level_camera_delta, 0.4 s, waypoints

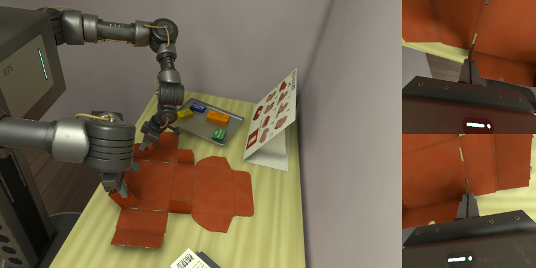R -188 832 663, 24 97 -1, -4 -1 -100, 2. L -164 843 907, -47 89 1, -4 0 -100, 2. Base. Camera 917, 5 64 77, 100 -8 0

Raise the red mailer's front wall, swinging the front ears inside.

R500500500500500500498 L500500500500500501528 B500500500
